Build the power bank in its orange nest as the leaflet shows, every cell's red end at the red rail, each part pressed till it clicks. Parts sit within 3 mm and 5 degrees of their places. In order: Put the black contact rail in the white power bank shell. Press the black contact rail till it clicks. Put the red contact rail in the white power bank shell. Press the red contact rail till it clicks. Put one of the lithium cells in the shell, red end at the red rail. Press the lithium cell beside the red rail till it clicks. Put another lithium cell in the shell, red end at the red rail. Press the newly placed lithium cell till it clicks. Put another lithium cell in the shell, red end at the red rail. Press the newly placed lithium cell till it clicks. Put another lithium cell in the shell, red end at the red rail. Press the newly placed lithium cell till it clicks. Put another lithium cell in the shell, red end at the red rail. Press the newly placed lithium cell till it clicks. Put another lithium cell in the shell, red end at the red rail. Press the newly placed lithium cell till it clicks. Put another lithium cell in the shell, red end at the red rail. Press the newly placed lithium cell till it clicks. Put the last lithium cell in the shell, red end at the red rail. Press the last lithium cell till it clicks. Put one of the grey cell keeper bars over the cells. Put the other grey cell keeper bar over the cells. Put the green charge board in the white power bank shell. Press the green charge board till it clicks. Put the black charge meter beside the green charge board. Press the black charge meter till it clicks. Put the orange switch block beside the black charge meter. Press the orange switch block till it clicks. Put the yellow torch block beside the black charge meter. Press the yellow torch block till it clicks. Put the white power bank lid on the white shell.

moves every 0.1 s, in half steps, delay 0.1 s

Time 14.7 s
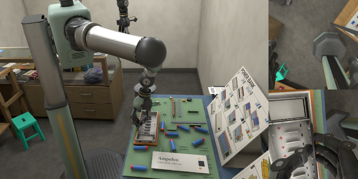C530 R496671460480597488403482517000t500491645i523509646m500509646r477509646e509560407 L478610618499600500533500406126t500576645i523426647m500426647r477426647e415506644

Rt500502500i500499500m500499500r500499500
R497500501t500499500i500501500m500501500r500501500
hold
Rt500499499i500501500m500501500r500501500
Ri500501500m500501500r500502500
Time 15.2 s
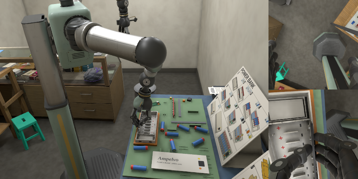C530 R496671460480597488403482517002t500489645i523510646m500510646r477510646e509561407 L478610618499600500533500406126t500576645i523426647m500426647r477426647e415506644

R500496500t500497500i500503500m500503500r500503500
R500492500500496500500t500497500i500503500m500504500r500503500
R498492503503470502500t500496500m500503500
R498496508508444502500
R500500509510434503500i500501500r500501500
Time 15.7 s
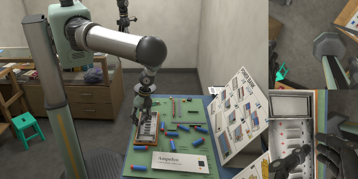C530 R496670460481597487402481503009t500486645i523513646m500513646r477513646e509560408 L478610618499600500533500406126t500576645i523426647m500426647r477426647e415506644

R501500510511430501500e515494518
R500498509512430500500e509494512
R498498508512430500500e498510499
R500498509513432498500e492514489
R498500508513432498500
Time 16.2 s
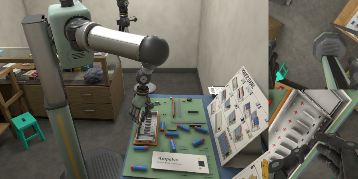C530 R497670463489598487421483441011t500485645i523514646m500514646r477514646e511561410 L479610618499600500533500406126t500576645i523426647m500426647r477426647e415506644

R500500509515430497500
R501498507516432495500e470514467
R499498506515438494500
R498500503513446493500
R500500504510462494500
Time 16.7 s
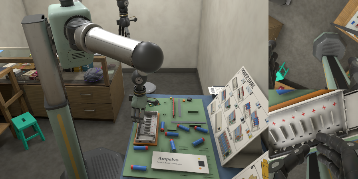C530 R497670465498600496470495405011t500485645i523514646m500514646r477514646e506563404 L478610618499600500533500406126t500576645i523426647m500426647r477426647e415506644

R498500503506476497500
R499506502
R498514499502496501500
R498514499e495516497
R498510499e495516497
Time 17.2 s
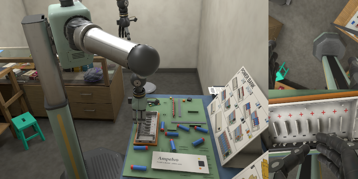C530 R497672466499600500485500401011t500485645i523514646m500514646r477514646e503564401 L478610618499600500533500406126t500576645i523426647m500426647r477426647e415506644

R498508499
R498508499
Rt500498501
Rm500500501
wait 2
R510486503500514500500
